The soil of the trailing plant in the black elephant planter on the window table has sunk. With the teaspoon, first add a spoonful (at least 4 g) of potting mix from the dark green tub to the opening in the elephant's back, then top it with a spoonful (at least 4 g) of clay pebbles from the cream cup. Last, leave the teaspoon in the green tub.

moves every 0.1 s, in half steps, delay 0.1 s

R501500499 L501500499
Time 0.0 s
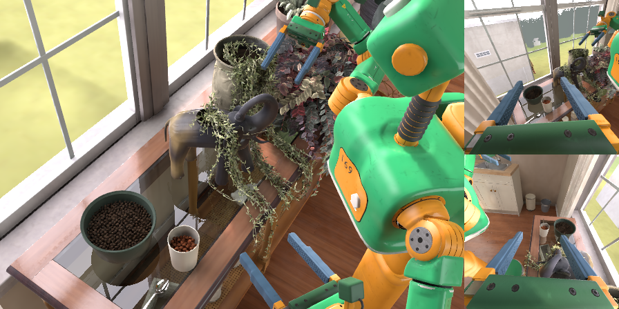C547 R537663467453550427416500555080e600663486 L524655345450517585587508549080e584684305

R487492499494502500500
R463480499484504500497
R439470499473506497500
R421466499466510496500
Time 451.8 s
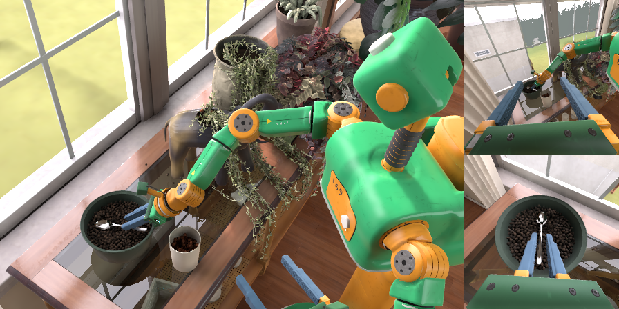C547 R447751417430570509512500599018e519680444 L524672344450517585587508549080e585701305

R505464555499528499500
R503474575500536497500
R504482586500538497500
R507498594500536497500
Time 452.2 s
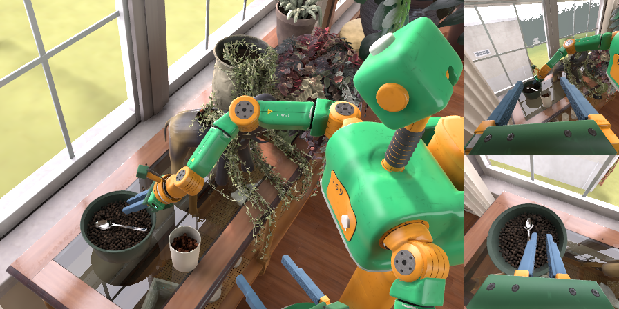C547 R447744431435572524534500594018e519676448 L524672344450517585587508549080e585701305

R508516600499534499500
R510534600499530499500
R511546590500524497500
R508552569501514499500
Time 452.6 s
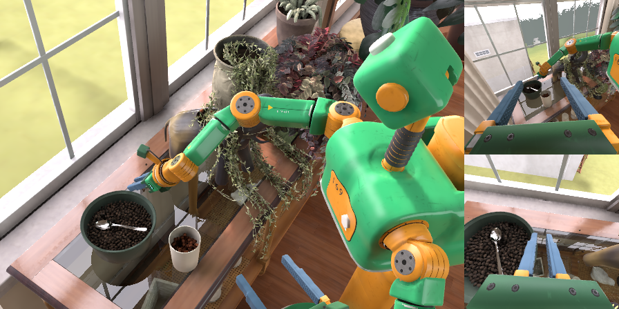C547 R448748448441573535552501585018e521680453 L524672345450517585587508549080e585701305

R507556549
R505560537501502501500
R505560528
R504550520
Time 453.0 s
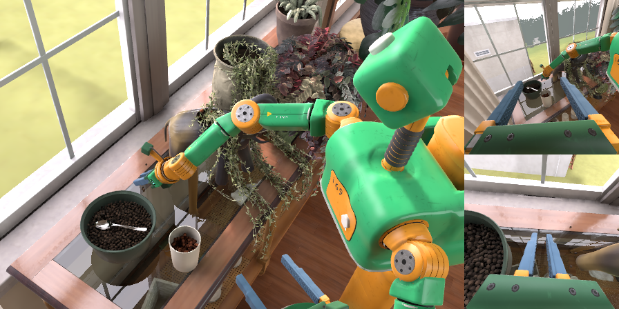C547 R449761459444573538556500583018e522689451 L524672345450517585587508549080e585701305

R504536511
R504518504
hold
hold
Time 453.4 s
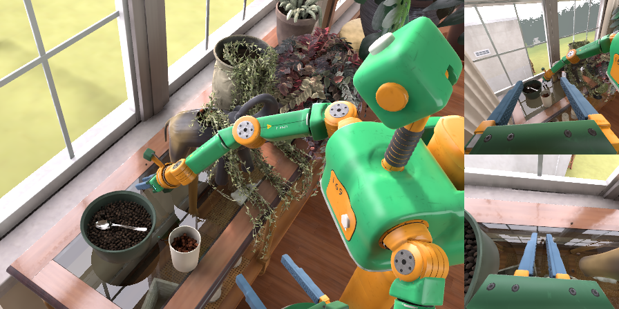C547 R449767461444573538556500583018e524693448 L524672345450517585587508549080e585701305

R503498500
hold
hold
hold
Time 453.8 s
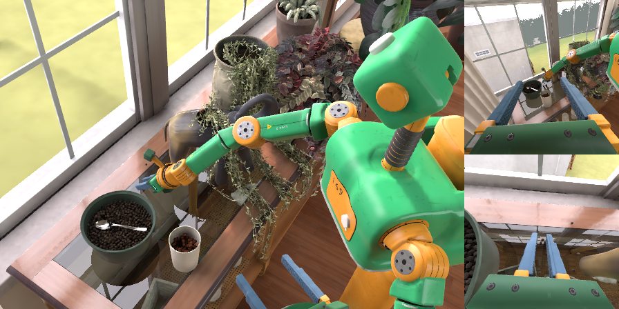C547 R449767461443573538556500583018e524693448 L524672345450517585587508549080e585701305

hold
hold
R504498498
hold
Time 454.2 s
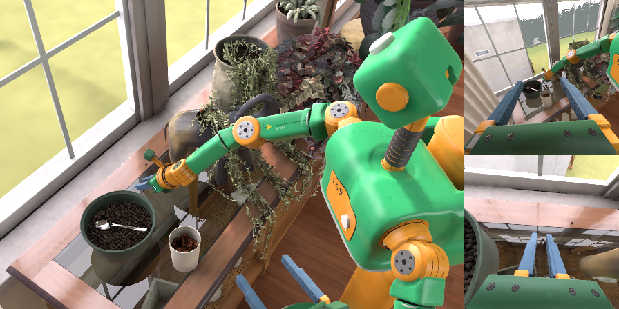C547 R449767461443573538556500583018e524693448 L524672345450517585587508549080e585701305

hold
hold
hold
hold
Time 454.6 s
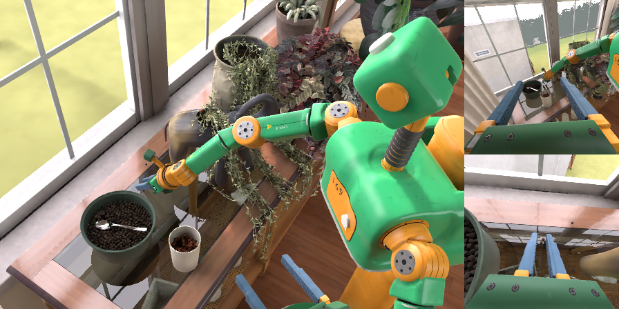C547 R449767460443573538556500583018e524693448 L524672345450517585587508549080e585701305

hold
hold
hold
hold
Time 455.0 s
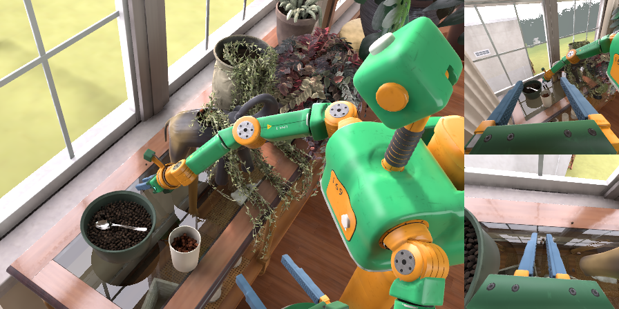C547 R449767460443573538556500583018e524693448 L524672345450517585587508549080e585701305

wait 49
R504506501
R507514501
R507514501
R506510500
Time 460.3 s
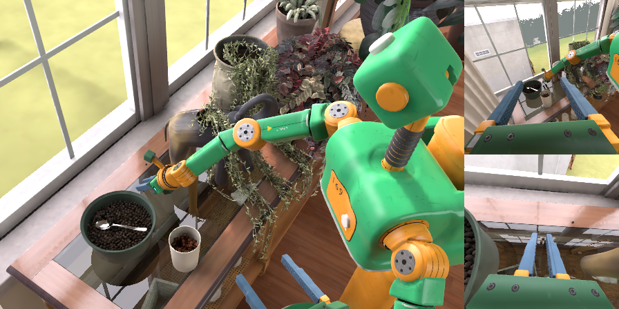C547 R450769461443573538556500583018e524695446 L524672345450517585587508549080e585701305

R504506498
R504504501
hold
hold
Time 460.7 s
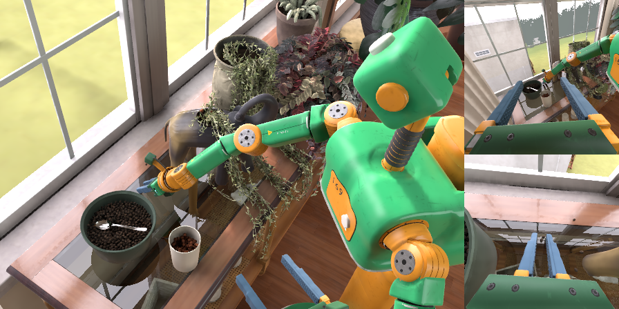C547 R450771461443573538556500583018e525697445 L524672344450517585587508549080e585701305

hold
R503498500500500500489
hold
hold
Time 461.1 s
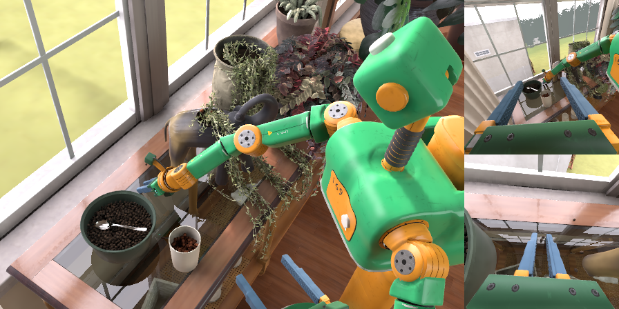C547 R450771460444573538556500583008e525697444 L524672345450517585587508549080e585701305

hold
hold
hold
hold
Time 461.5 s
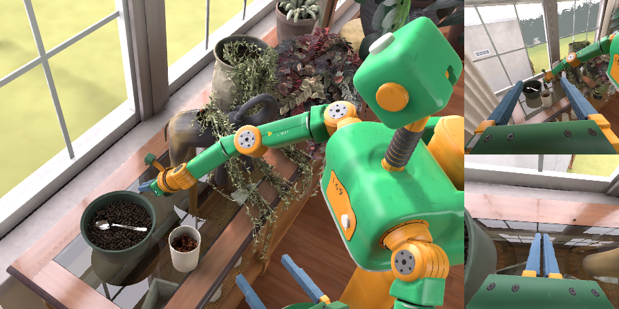C547 R450771460444573538556500583004e525697444 L524672345450517585587508549080e585701305

hold
hold
hold
hold
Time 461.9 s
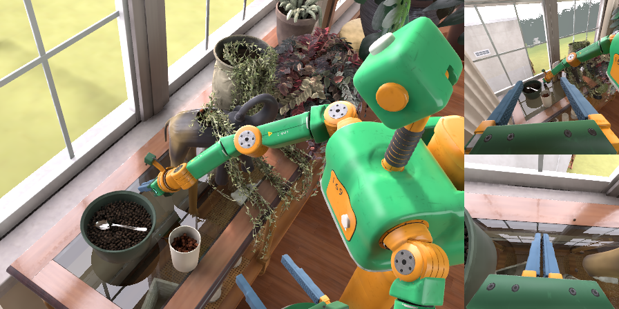C547 R450771460444573538556500583004e525697444 L524672345450517585587508549080e585701305

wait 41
R504494501
R504488501
R504478498
R505474497
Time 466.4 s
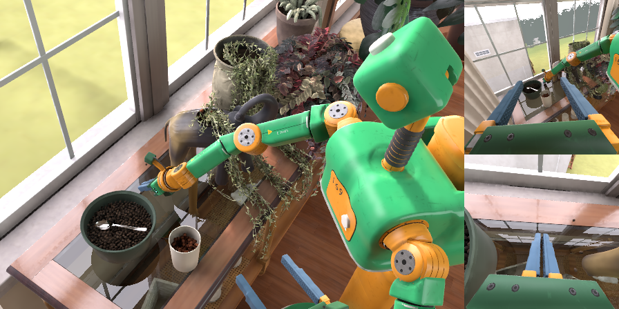C547 R450769460443573538556500583004e524694447 L524672344450517585587508549080e585701305

R504480498e492476512
hold
hold
hold
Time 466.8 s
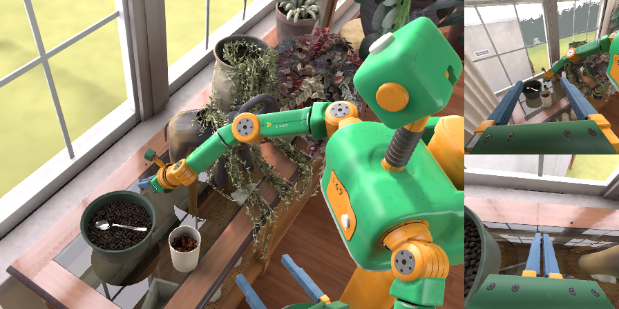C547 R450766460443573538556500583004e523691449 L524672345450517585587508549080e584701305

hold
hold
hold
hold
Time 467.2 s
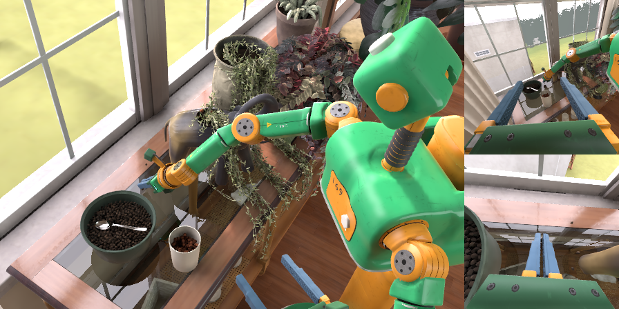C547 R450766460443573538556500583004e523691449 L524672345450517585587508549080e585701305

R503498500
hold
hold
hold
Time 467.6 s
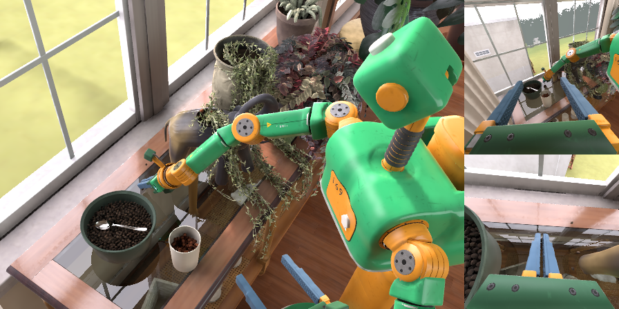C547 R450766460443573538556500583004e523691449 L524672345450517585587508549080e585701305

hold
hold
hold
hold
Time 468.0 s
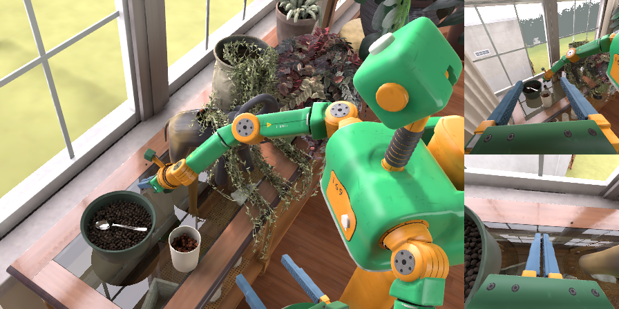C547 R450766460443573538556500583004e523691449 L524672345450517585587508549080e585701305

hold
hold
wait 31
R502476491500496500500
R499452480500492500500
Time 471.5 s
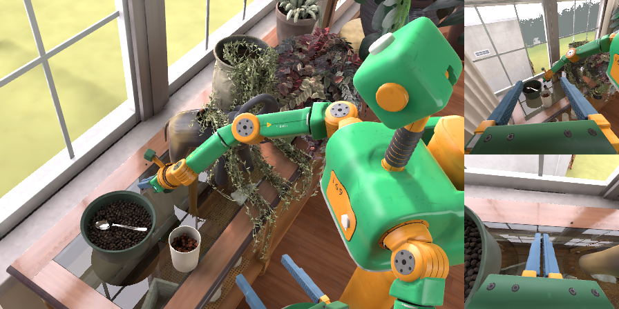C547 R449765459443573538555500584004e523690450 L524672345450517585587508549080e585701305

R495432466500488500500
R493424456499484501500
R489424440500478503500
R486432429501476501500
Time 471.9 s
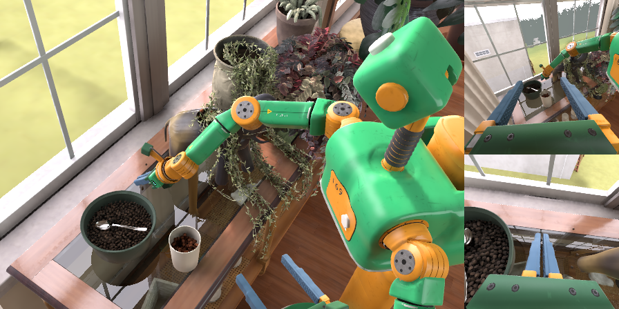C547 R448752452439573532547501588004e521679456 L524672345450517585587508549080e584701305

R483454429501478501500
R485478433500482500500
R488512441499486501500
R490536448499490501500
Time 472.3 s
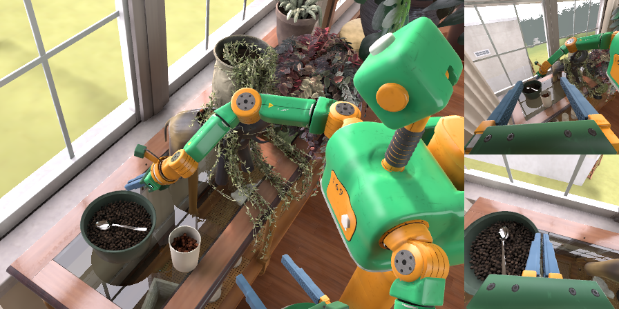C547 R444744438435572524534500594004e520678450 L524672344450517585587508549080e584701305

R492544461499492501500
R497536473500494500514
R501522487
hold
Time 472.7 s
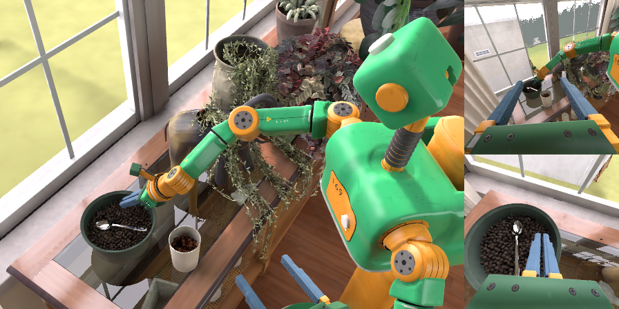C547 R443753430434572521529500596015e520684443 L524672344450517585587508549080e585701305

R503500500
R503496503
R505484512499502501500
R509468524500504503500
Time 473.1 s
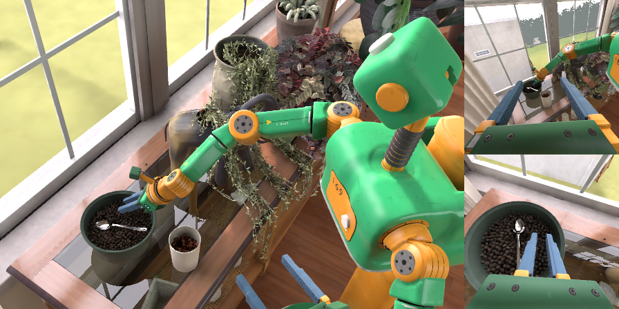C547 R443753430434572520529500596018e520683444 L524672344450517585587508549080e585701305

R511454539501508501500
R513454552500512500500e502460537
R514476563500516500500
R516506570501520501500
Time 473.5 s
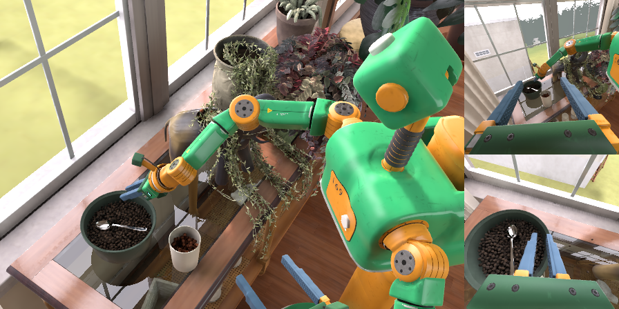C547 R444744438434572524535500594018e520676452 L524671344450517585587508549080e585701305

R516536576503522503500
R516552576502524504500
R515558564500520503500
R514558547501514501500
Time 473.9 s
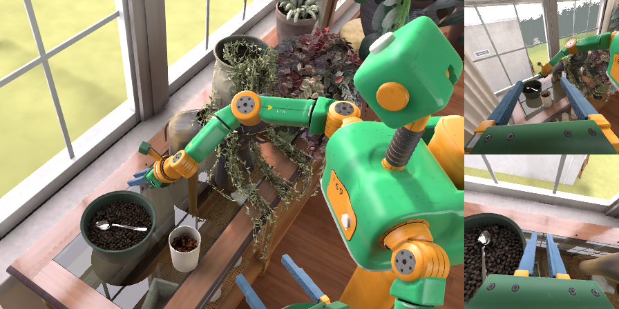C547 R447752453438570535549500587018e521682454 L524672345450517585587508549080e585701305

R512558535501510501500
R509558529501506501500
R506548521500504500500
R505532512
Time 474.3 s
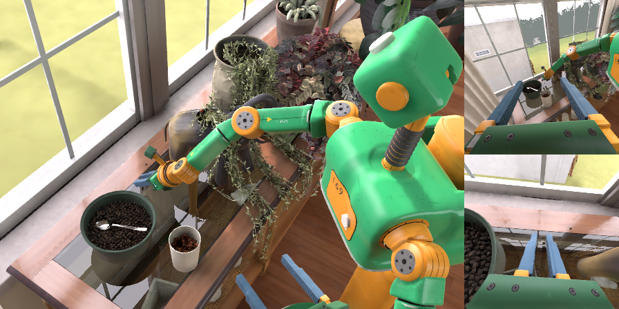C547 R448765461440569539555500584018e523692449 L524672345450517585587508549080e585701305

R504516504500502500500
R504504501
hold
hold
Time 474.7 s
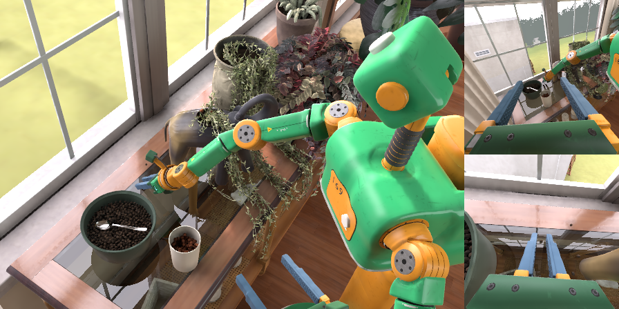C547 R449768462440570540556500583018e524694447 L524672344450517585587508549080e585701305

hold
hold
hold
hold
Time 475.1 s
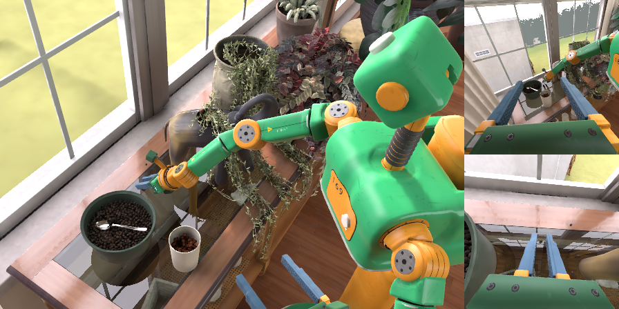C547 R449768462440570540556500583018e524694447 L524672345450517585587508549080e585701305

hold
hold
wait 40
R503506500
R501512501
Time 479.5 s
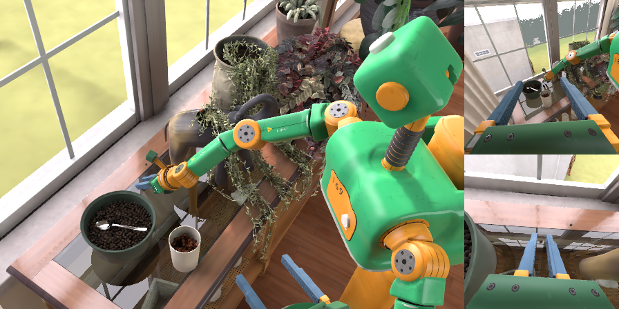C547 R449768462440570540556500583018e524695446 L524672345450517585587508549080e585701305

R501512501
R503508500
R503504500
Re502504494
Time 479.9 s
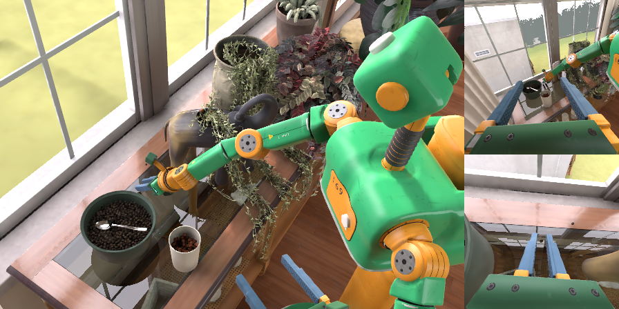C547 R448771462441570540556500583018e526699441 L524672344450517585587508549080e585701305

R504500501
hold
hold
R504498501500500500489
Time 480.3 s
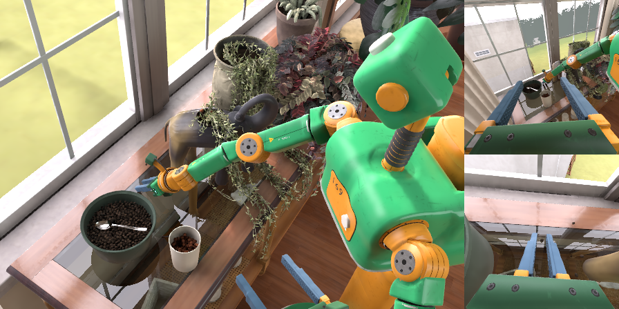C547 R448771462441570540556500583018e526700441 L524672345450517585587508549080e585701305

hold
hold
hold
R504496501
